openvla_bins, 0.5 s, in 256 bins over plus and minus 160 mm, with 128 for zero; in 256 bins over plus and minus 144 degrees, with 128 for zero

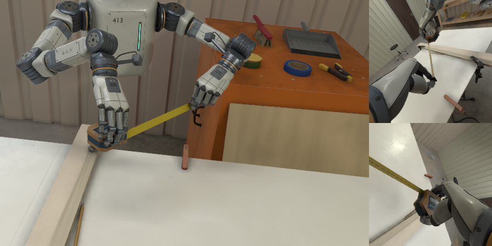R -187 25 938, -30 89 34, 59 45 -67, 65, tips 17 6 125, 21 84 125, 5 88 125, -13 91 122, -28 83 109. L 33 -52 1121, -38 77 51, 50 -29 81, 0, tips 15 -44 123, 16 -55 125, 6 -44 67, -10 -40 60, -21 -39 54. Camera 797, 12 -84 -53

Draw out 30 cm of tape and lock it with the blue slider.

128 128 128 128 128 128 133 128 128 128 128 128 128 128 128 128 128 128 128 128 128 128 149 119 149 128 128 128 0 128 128 128 128 128 128 128 127 125 127 127 127 128 127 127
